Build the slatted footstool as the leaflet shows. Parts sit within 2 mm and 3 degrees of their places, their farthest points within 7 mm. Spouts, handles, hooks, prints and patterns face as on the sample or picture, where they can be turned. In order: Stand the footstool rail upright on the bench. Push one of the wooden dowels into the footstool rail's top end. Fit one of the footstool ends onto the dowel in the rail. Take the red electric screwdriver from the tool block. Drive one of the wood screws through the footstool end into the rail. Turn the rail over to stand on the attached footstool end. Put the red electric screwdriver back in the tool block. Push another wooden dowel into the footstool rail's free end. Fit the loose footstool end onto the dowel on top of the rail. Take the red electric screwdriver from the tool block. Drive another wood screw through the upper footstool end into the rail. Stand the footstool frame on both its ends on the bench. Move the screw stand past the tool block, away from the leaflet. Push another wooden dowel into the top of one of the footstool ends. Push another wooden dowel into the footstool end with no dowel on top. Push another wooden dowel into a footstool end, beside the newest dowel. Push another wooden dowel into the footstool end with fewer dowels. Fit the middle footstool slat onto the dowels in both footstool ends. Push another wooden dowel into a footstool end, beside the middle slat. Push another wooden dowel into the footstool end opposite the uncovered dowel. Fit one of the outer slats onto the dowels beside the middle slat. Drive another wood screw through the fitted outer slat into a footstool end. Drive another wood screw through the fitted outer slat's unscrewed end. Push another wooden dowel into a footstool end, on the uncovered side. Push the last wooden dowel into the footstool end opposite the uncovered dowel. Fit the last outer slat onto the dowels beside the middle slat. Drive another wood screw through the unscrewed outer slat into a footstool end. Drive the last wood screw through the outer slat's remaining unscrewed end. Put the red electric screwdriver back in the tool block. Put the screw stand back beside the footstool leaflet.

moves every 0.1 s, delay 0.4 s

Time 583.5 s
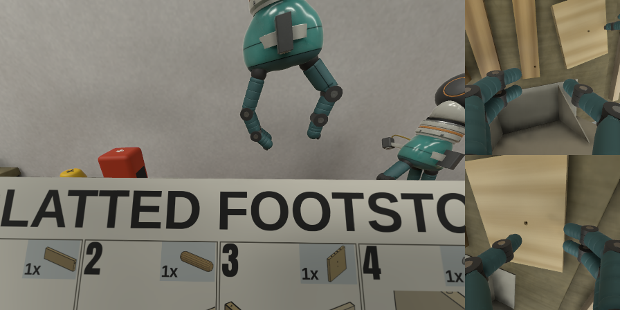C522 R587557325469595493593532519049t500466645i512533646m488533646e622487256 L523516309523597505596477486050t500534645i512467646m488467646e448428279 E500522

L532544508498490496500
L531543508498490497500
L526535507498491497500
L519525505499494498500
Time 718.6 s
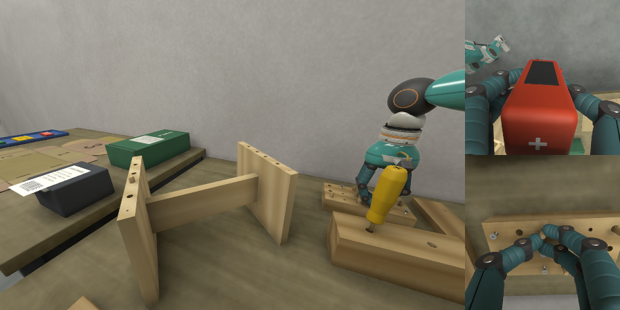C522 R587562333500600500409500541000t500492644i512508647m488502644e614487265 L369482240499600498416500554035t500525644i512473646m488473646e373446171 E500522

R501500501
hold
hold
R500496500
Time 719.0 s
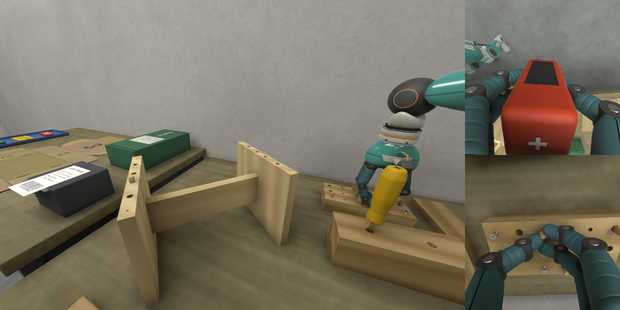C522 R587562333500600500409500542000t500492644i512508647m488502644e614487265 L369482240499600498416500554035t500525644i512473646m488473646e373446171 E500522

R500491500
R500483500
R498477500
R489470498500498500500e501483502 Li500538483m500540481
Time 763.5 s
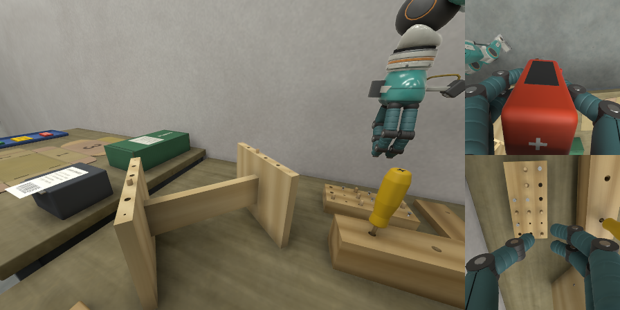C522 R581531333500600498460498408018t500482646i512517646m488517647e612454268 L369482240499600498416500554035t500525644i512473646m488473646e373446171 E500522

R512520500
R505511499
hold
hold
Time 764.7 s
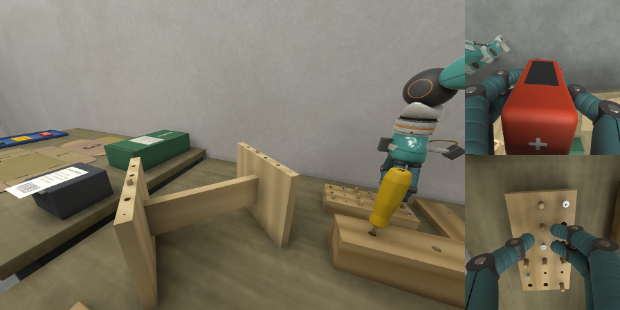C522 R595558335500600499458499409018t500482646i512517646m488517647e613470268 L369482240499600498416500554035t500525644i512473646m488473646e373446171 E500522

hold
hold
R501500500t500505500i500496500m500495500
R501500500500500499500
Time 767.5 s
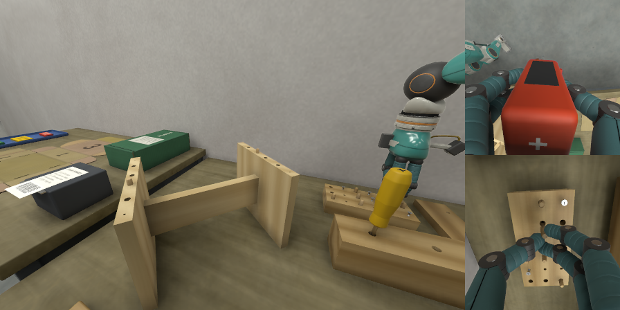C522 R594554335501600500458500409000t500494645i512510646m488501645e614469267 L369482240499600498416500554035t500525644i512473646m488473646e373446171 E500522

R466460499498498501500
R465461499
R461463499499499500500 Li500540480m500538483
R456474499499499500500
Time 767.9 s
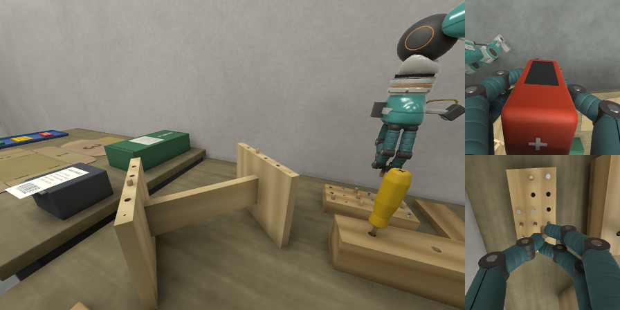C522 R583536334501600499459500409000t500494645i512510646m488501645e613459268 L369482240499600498416500554035t500525644i512473646m488473646e373446171 E500522

R451484500499498500500e474491515
R449493499e470494517
R447497499499499500500e468498517
R447500499499499501500e466501517
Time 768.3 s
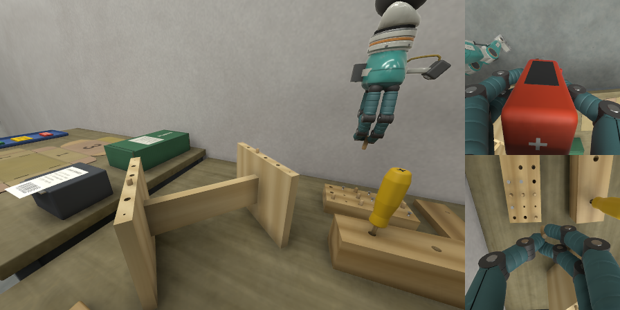C522 R567520334500600498461498408000t500494645i512510646m488501645e607452271 L369482240499600498416500554035t500525644i512473646m488473646e373446171 E500522

R446501499499499501500e464501516
R447499499499499500500e462501514
R449500498499498500500e461503512
R457499499e466502508
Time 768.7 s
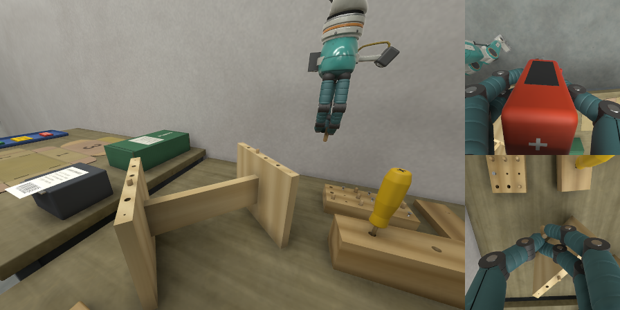C522 R544517333500600496463497407000t500494645i512510646m488501645e595449278 L369482240499600497416500554035t500525644i512473646m488473646e373446171 E500522

R468500499e474502505
R483501499e486502503
R495501500
hold
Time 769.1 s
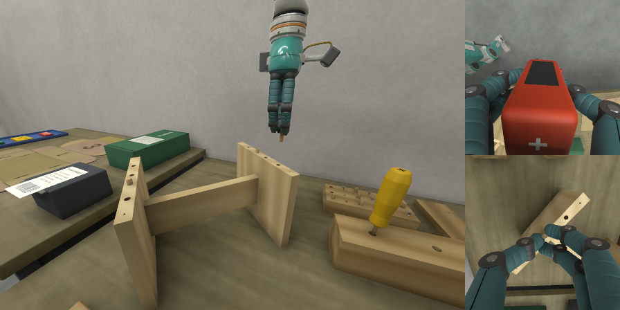C522 R522517332500600494465495406000t500494645i512510646m488501645e578450284 L369482240499600498416500554035t500525644i512473646m488473646e373446171 E500522

hold
R502504499499499498500
R503509499498499496500
R503515499497500494500
R503517499497500493500
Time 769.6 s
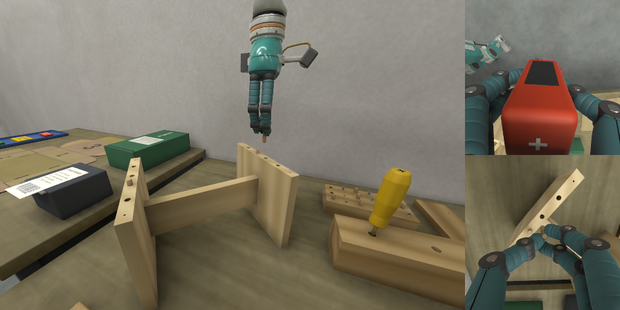C522 R515517332500600495465495406000t500494645i512510646m488501645e571451285 L369483240499600497416500554035t500525644i512473646m488473646e373446171 E500522

R500515500498499495500
R498511500
R498508500
R499504501
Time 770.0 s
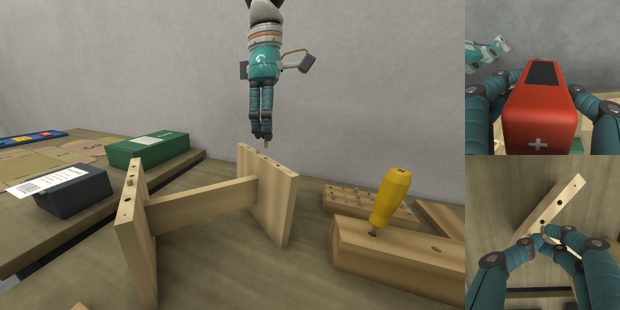C522 R516521332505600492466494406000t500494645i512510646m488501645e569453286 L369483240499600498416500554035t500525644i512473646m488473646e373446171 E500522

hold
R500500500i500487494
hold
hold
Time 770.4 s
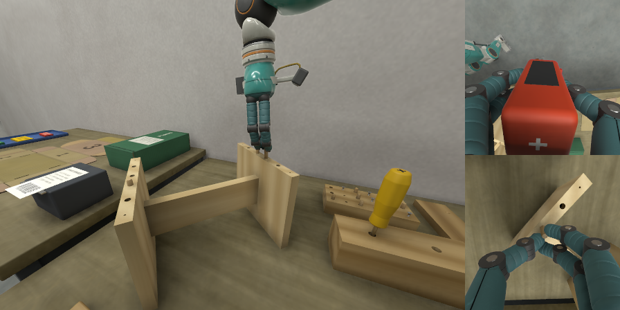C522 R516526331510599490466494406000t500494645i512510646m488501645e565456287 L369482240499600498416500554035t500525644i512473646m488473646e373446171 E500522

R500501500
R500503500
R501504500501501499500
R500505500
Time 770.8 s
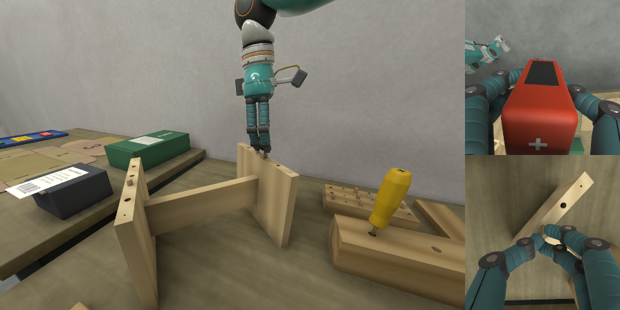C522 R516526332510599490466494406000t500494645i512510646m488501645e565456287 L369483240499600498416500554035t500525644i512473646m488473646e373446171 E500522

R500505500
hold
hold
hold
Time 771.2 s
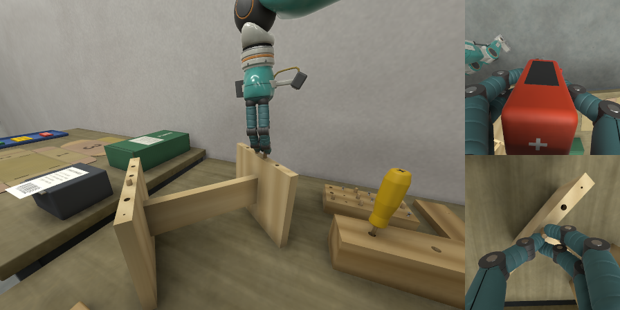C522 R516527332511599491466495406000t500494645i512510646m488501645e565457287 L369483240499600498416500554035t500525644i512473646m488473646e373446171 E500522

R500500500
hold
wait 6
Rt500507497i500491496m500496498
Rt500502499i500497499m500499499
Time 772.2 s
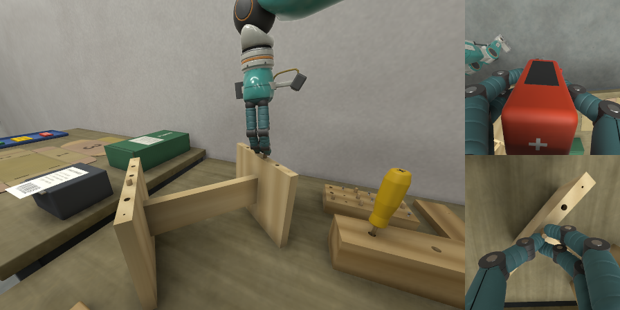C522 R516528332511599491465495406000t500493645i512511646m488502645e565457287 L369483240499600498416500554035t500525644i512473646m488473646e373446171 E500522

Rt500499500i500501500m500501500
Rt500498500i500502500m500502500
Rt500497500i500503500m500503500
Rt500495500i500504500m500506500
Rt500488500i500510500m500513501
Rt500491500i500507500m500512501
Ri500502500m500510501
Rm500505501
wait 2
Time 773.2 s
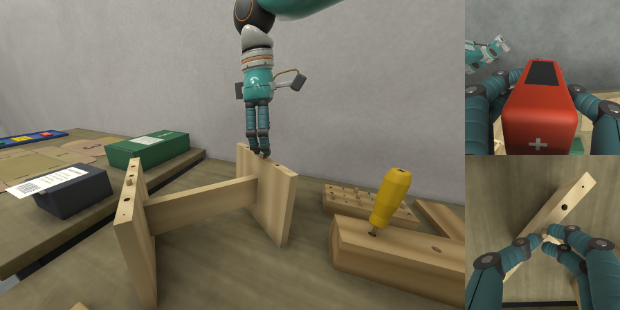C522 R516528332511599491465495406004t500489645i512514647m488506645e565457287 L369482240499600498416500554035t500525644i512473646m488473646e373446171 E500522

hold
Rm500501500
R500499500
R500497500
R500493500
R501489500
R501488499500500501500
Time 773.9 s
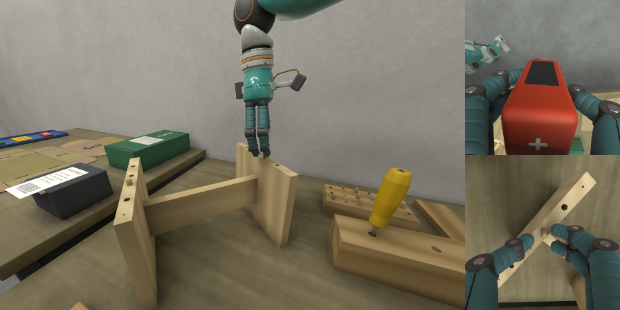C522 R516528332511599491465495406019t500481645i512518647m488517646e565457287 L369482240499600498416500554035t500525644i512473646m488473646e373446171 E500522

R501492494503500503500
R501497489507500505500
R501500487508499506500
R501501488507499506500
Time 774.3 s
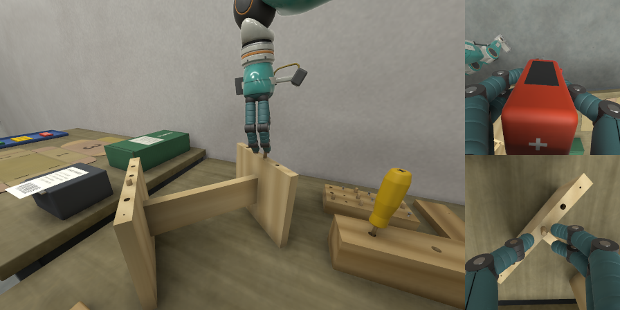C522 R516525332511599491465495406019t500481645i512518646m488518646e565456287 L369482240499600498416500554035t500525644i512473646m488473646e373446171 E500522

R501502492504500504500
hold
hold
hold
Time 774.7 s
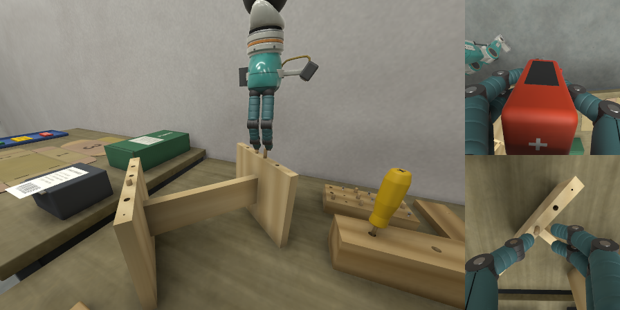C522 R516523328504600499466501406019t500481645i512518646m488518646e574453285 L369482240499600498416500554035t500525644i512473646m488473646e373446171 E500522

R500503500
R500509500500500499500
R500513501
R500514500
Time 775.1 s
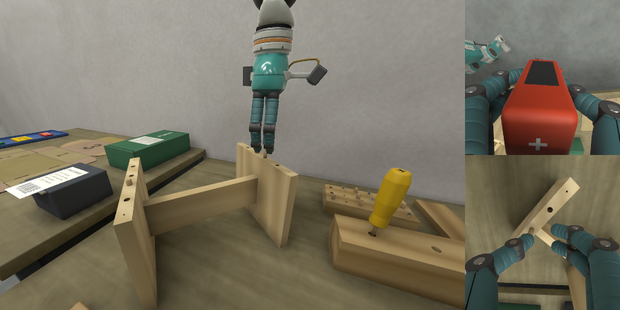C522 R516523326501600503466503406019t500481645i512518646m488518646e578452284 L369483240499600498416500554035t500525644i512473646m488473646e373446171 E500522

R500516500t500498501
R500517500
R501517500t500497502
R500518499t500495503
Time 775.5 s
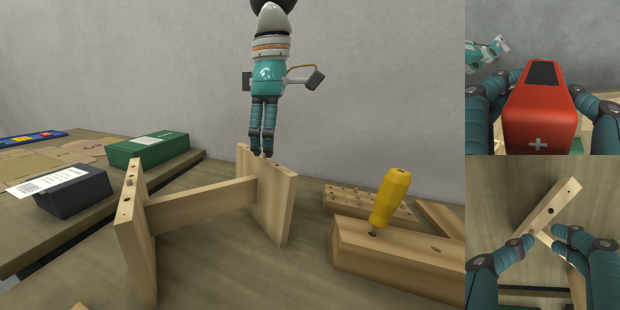C522 R516526327502600503466504406018t500482644i512518646m488518646e577454285 L369483240499600498416500554035t500525644i512473646m488473646e373446171 E500522

R500519499t500493504
R500519498t500492505
Rt500490506
Rt500488507
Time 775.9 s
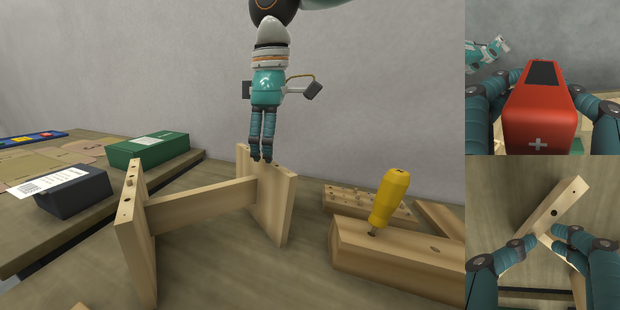C522 R516529328502600505466505406015t500485643i512518646m488518646e577455285 L369483240499600498416500554035t500525644i512473646m488473646e373446172 E500522

Rt500487508
Rt500485508
hold
R499518497t500490505m500499500
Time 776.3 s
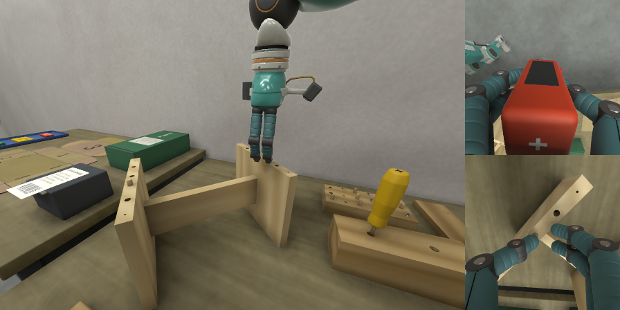C522 R516529328502600506465506406014t500487641i512518647m488518646e577456286 L369483241499600497416500554035t500525644i512473646m488473646e373446172 E500522

R499515496t500490505
R499512495t500489505
R499508495t500489506
R499505496t500489505
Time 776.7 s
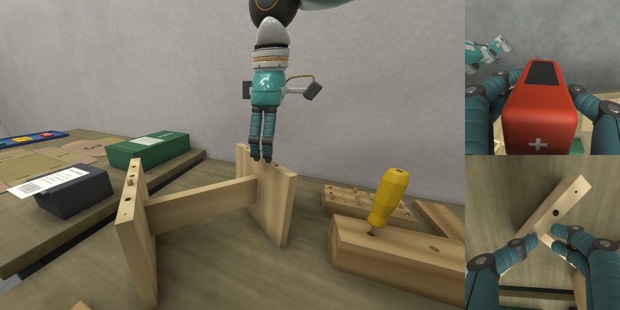C522 R516528328502600506465506406014t500486643i512518646m488518646e577455286 L369483240499600497416500554035t500525644i512473646m488473646e373446172 E500522

R500502498
R501501501t500492503
R502500504
R502494503t500497501
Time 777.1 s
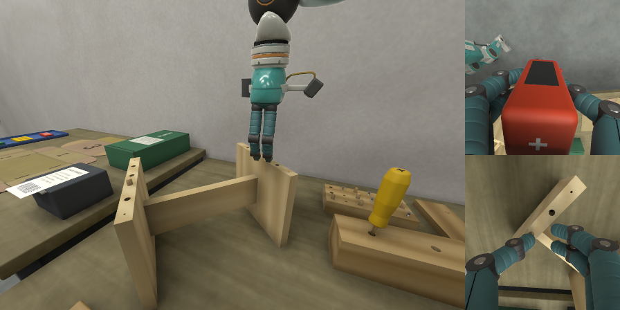C522 R516528327502600505466505406018t500482646i512518647m488517646e578455285 L369482240499600497416500554035t500525644i512473646m488473646e373446172 E500522

R502483500t500504498
R512480501t500507497
R528485505t500507497
R542493508498501501500e528495490
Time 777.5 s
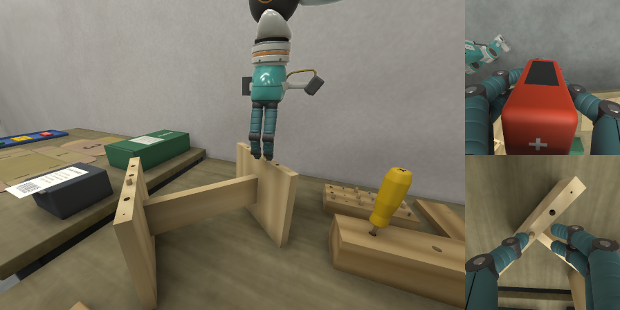C522 R516527327502600503466504406026t500474649i512518647m488517646e578455285 L369482240499600498416500554035t500525644i512473646m488473646e373446171 E500522

R550499510498502501500e530498489
R553501512e530501488
R553502512499501500500e527503489
R552503512498501500500e524504489
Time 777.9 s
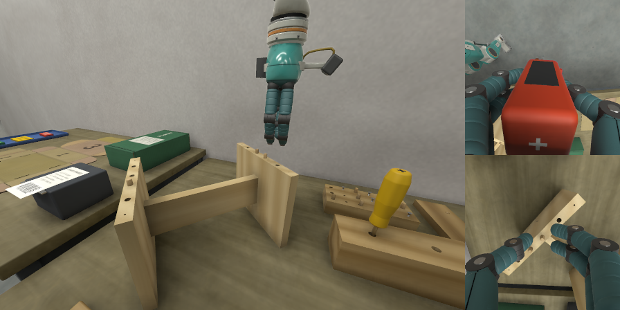C522 R524519328502600503466503406020t500480646i512518647m488517646e583452283 L369482240499600498416500554035t500525644i512473646m488473646e373446171 E500522

R552504511498501500500e522505490
R549512510499502500500e519508491
R544525509499502500500e514514494
R536536507499501500500e509518497
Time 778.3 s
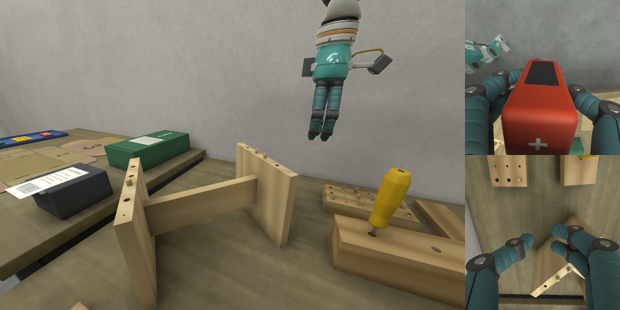C522 R544519333501600502464502407019t500481646i512518646m488517646e595451278 L369482240499600498416500554035t500525644i512473646m488473646e373446171 E500522

R528545505499501500500
R523548504499501500500
R523550504499502500500
R520543503
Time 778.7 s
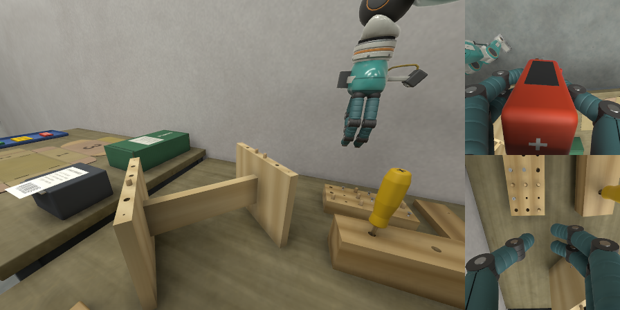C522 R565524337500600499462499408019t500481646i512518646m488517646e603455274 L369482240499600498416500554035t500525644i512473646m488473646e373446171 E500522

R516534502
R509521502500500500500
R504510501
hold
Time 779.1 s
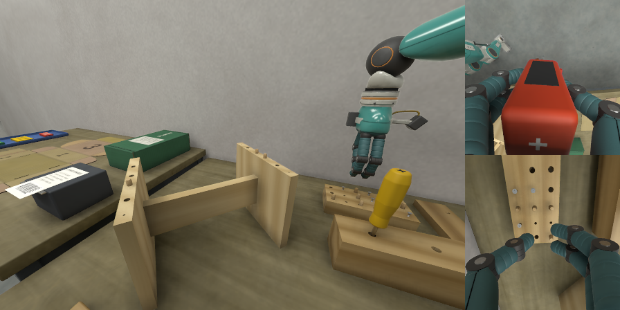C522 R578547340500600497460497409019t500481646i512518646m488517646e605466274 L369482240499600498416500554035t500525644i512473646m488473646e373446171 E500522

hold
R500501499
R500506500501501500500
R501512501503501499500e500502500
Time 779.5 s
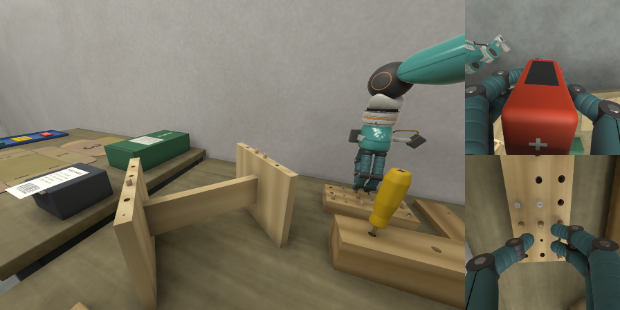C522 R581554340500600497459497409019t500481646i512518646m488517646e605472275 L369482240499600498416500554035t500525644i512473646m488473646e373446171 E500522

R500516501502501499500e498504501
R500515501
R500513500
R501508500
hold
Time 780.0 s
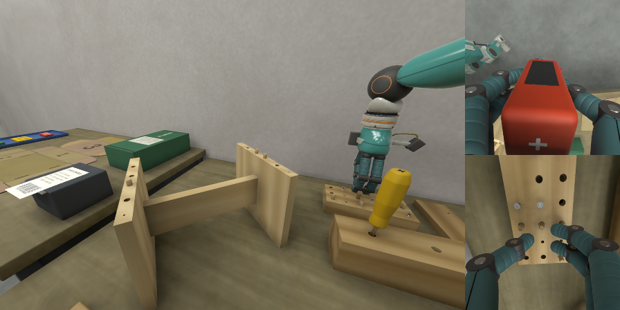C522 R581557341500600499459499409019t500481646i512518646m488517646e605473274 L369483240499600498416500554035t500525644i512473646m488473646e373446171 E500522

hold
hold
hold
hold
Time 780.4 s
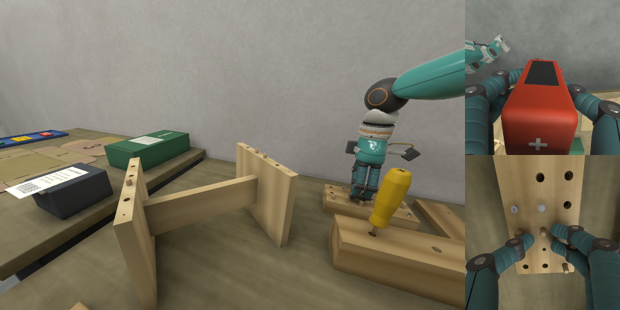C522 R581562341500600500458500409019t500481646i512518646m488517646e604475275 L369482240499600498416500554035t500525644i512473646m488473646e373446171 E500522

hold
hold
hold
Rt500501500
